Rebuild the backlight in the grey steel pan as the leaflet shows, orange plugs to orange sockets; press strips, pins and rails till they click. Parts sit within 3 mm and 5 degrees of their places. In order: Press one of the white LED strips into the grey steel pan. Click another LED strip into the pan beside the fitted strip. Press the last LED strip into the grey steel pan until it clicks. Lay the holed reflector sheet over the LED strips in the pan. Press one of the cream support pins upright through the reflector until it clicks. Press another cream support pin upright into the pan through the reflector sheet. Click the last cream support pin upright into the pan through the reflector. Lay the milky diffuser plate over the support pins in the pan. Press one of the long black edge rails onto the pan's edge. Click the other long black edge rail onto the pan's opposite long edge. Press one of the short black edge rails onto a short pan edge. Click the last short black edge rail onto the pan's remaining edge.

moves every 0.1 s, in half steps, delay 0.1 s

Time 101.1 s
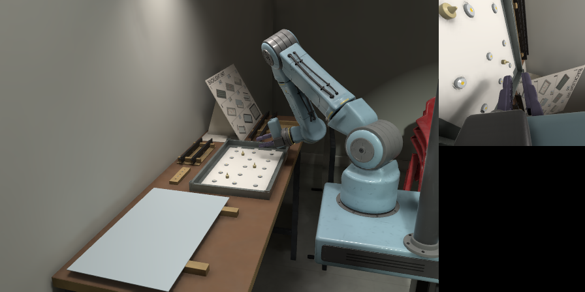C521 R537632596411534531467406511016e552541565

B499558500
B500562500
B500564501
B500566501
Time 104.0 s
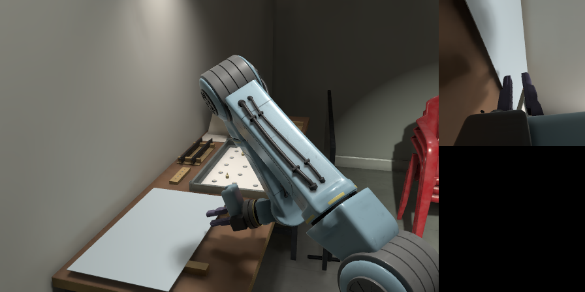C521 R494632465411534531467406511016e508541432

R496540498
R493544498498500497500
R492538499
R487526503
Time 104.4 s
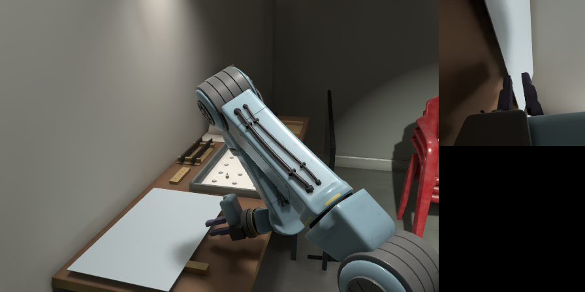C521 R493640464412536531466407512016e506546434

R485516507
R484508505
R484506505
R484506505
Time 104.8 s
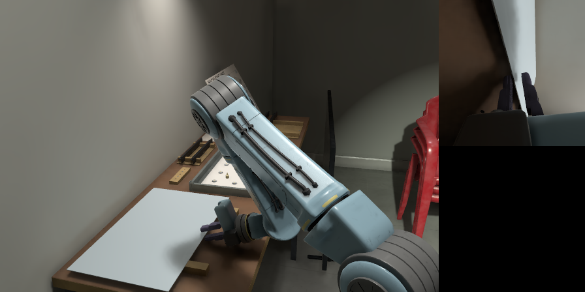C521 R490643465412536531466407512016e503550435

R484504505
R490502503
hold
R500490500502502503500
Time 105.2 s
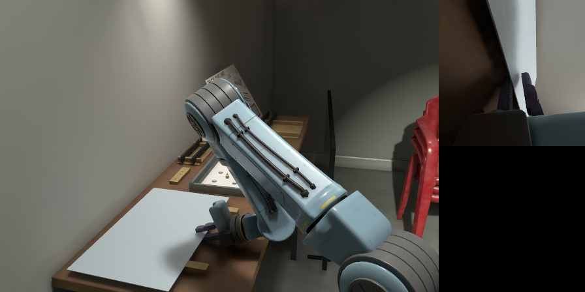C521 R487644466412536531466407512016e501551433

R498480501505502509500
R498476501505500516500
R498476501506500521500
R498476501509500524500
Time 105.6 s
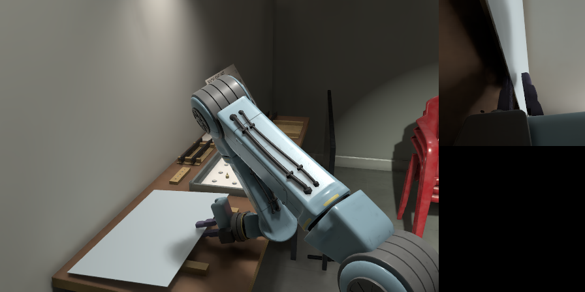C521 R487640467410528532474404510016e504550435

R498478501507500522500
R498486501506500513500
hold
hold
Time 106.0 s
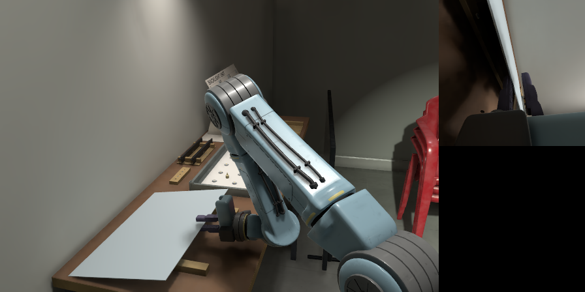C521 R486636467407514534486401505016e510551440

R500500500500498500484
hold
hold
hold
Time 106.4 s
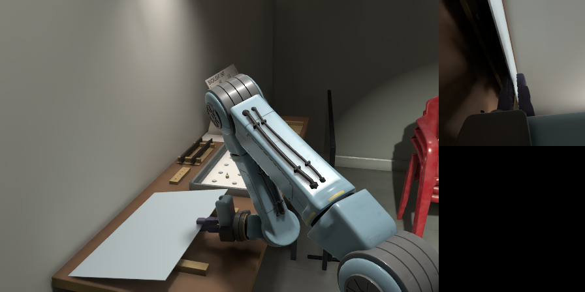C521 R486636467407514533486401505003e510551440

hold
hold
hold
hold
R504488499502500509500
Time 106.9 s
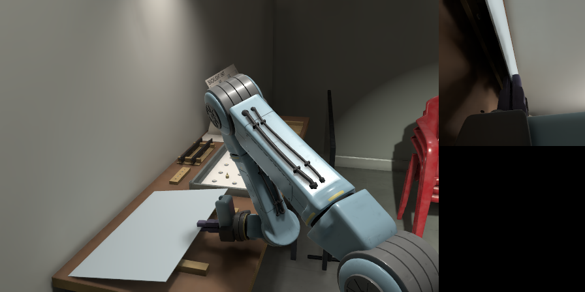C521 R486636467407515533486401505001e510551440

R510478497505500516500
R515476496507500518500
R519480495505500516500
R532490489503500510500
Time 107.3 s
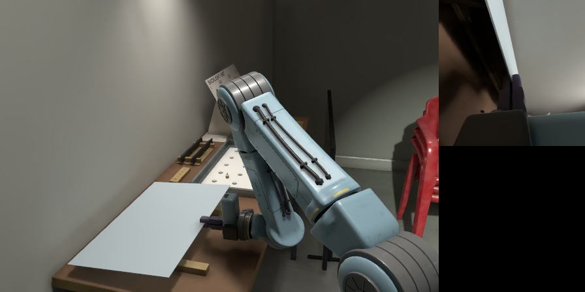C521 R488632466406505533495400502001e516550443

R549500484
R556504483501500504500
R556504483
R554504485500498503500
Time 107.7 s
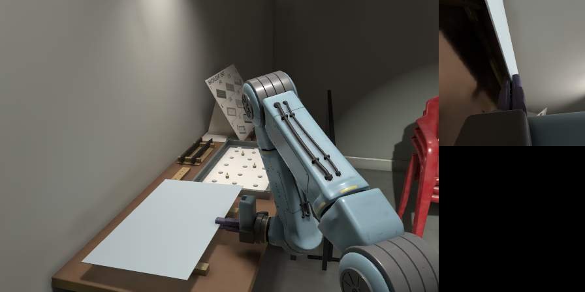C521 R499632463406501533499400500001e528551450

R553504483
R553504486
R546504487
R527502492
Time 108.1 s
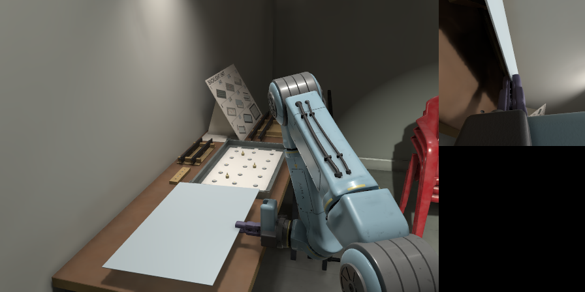C521 R511633459405501532499400501001e542552454

hold
hold
R498498501502500503500
R500498500
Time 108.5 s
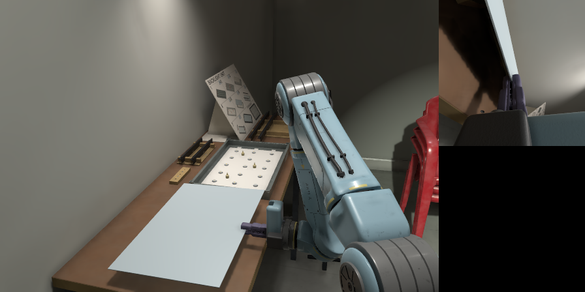C521 R513633459405501532499400501001e546553455

B500498500
R500500500500500503500 B500492500
B500484500
B500475500
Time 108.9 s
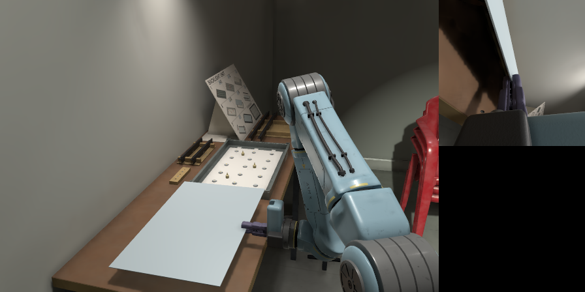C521 R513633461405500532500400500001e547553457

B500467500
B500460500
B500453500
B501447500
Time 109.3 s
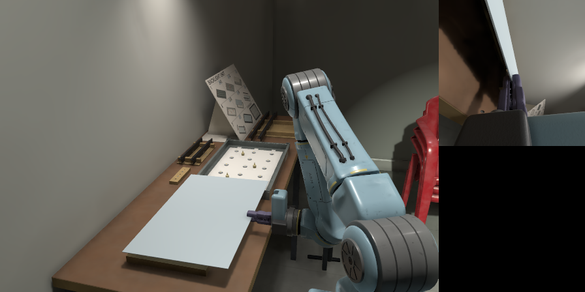C521 R518633475405500532500400500001e552554470

B501443500
B499439500
B499435500
B501433500
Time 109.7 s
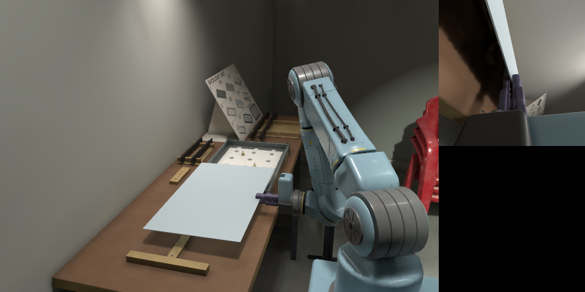C521 R527633500405500532500400500001e559554493

B501433499
B500433499
B500435500
B500436500
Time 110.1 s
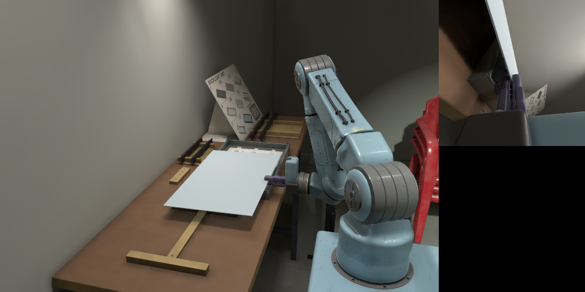C521 R536633528405500532500400500001e569554522

B500440500
B500444500
B500450500
B500456500
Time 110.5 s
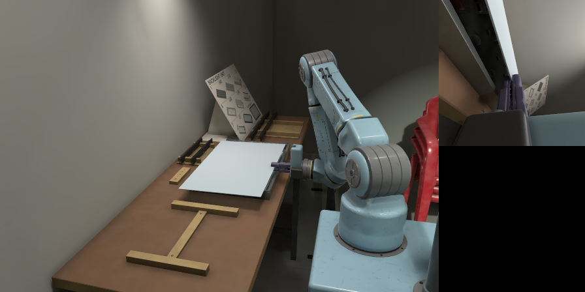C521 R544633553405500532500400500001e577554547

B500463500
B500470500
B500479500
B500487500
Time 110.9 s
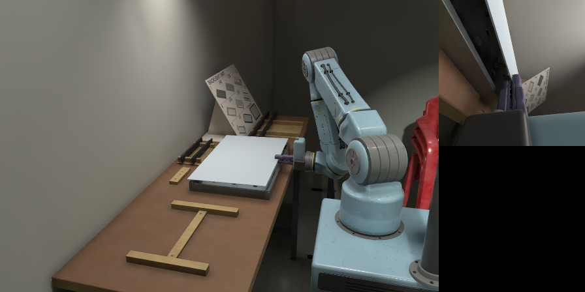C521 R549633568405500532500400500001e582554563

hold
hold
hold
R503500503499500496500 B500499500
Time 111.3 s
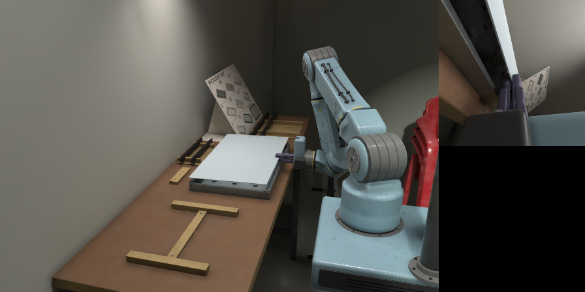C521 R549633569405500532500400500001e583554566

R505502506497498493500
R504506505498498491500
R503508503499500493500
R498504501
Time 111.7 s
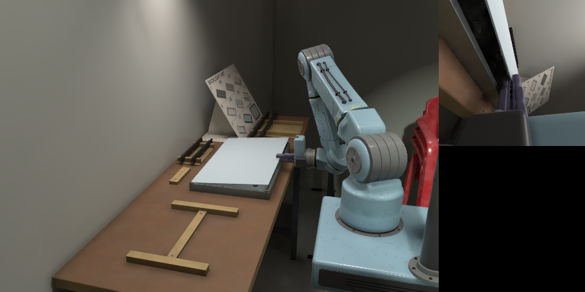C521 R550634571405507531493400502001e580552565

R497502503
hold
R498500501500500497510
R498500501500500497506
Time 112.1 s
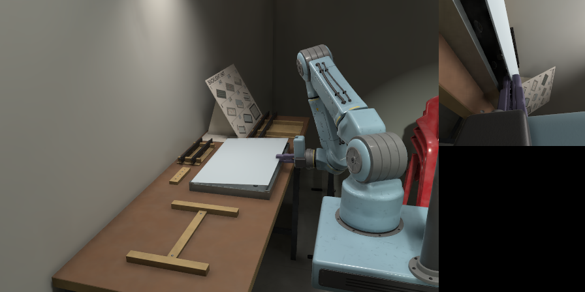C521 R550635571405507531493400502001e579552565

hold
hold
R497500500499500498500
R499502498496500488500
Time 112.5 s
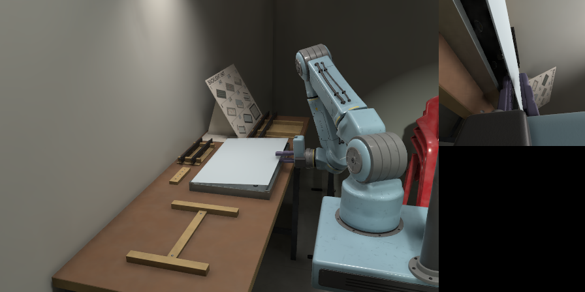C521 R550635571405509531492400502012e578552565

R500502500491500476500
R500502500489500470500
R500500500491500469500
R500502500491502469500
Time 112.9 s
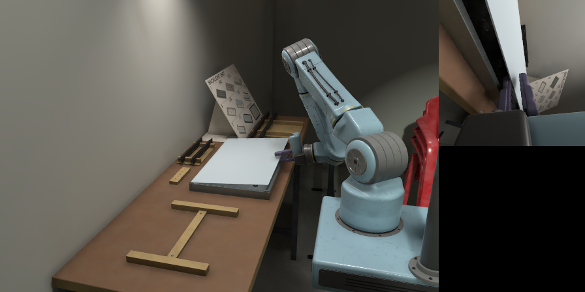C521 R550635571408527530474404509012e566547559

R500502500491502469500
R502502499492500471500
R503500500492500473500
R507500499495500484500
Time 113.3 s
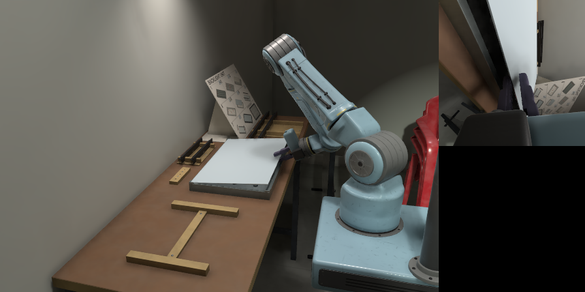C521 R550636571417549527454413515012e551543549

R510502497
R515504496
R515502493
R518492493
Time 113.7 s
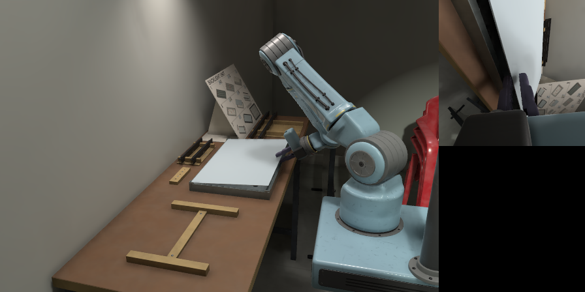C521 R553636570419553527450415516012e548542546

R519480495
R512484496
hold
hold
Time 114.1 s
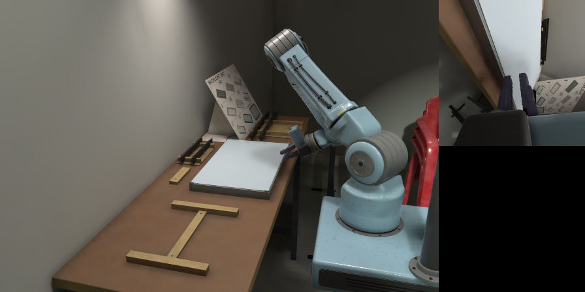C521 R556634569419553527450415516012e552539546

hold
R500484500
R500470500
R500478500
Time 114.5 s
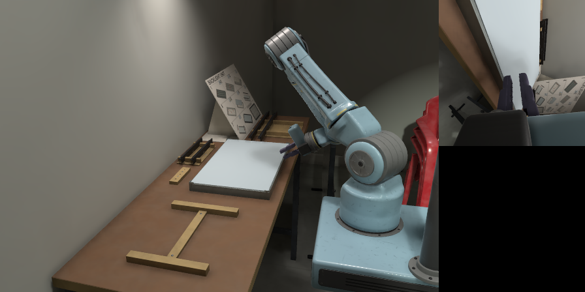C521 R556631569419553527450415516012e552538545

hold
hold
hold
hold
B500492500
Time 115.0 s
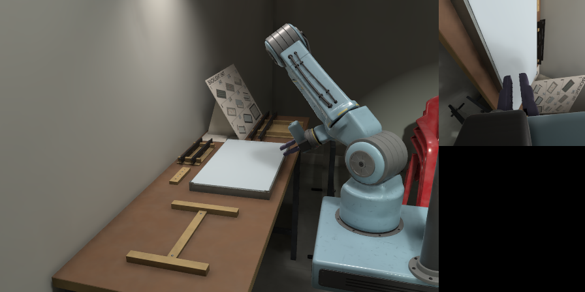C521 R556630569419553527450415516012e552535543

B500479500
B500465500
R501500502 B501454500
B501446500
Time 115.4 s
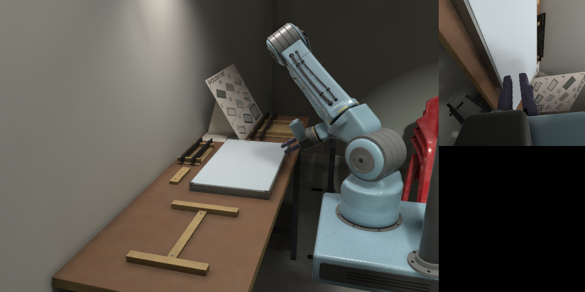C521 R558630577419553527450415516012e554535551

B500444499
B500447499
B500454500
B500466500
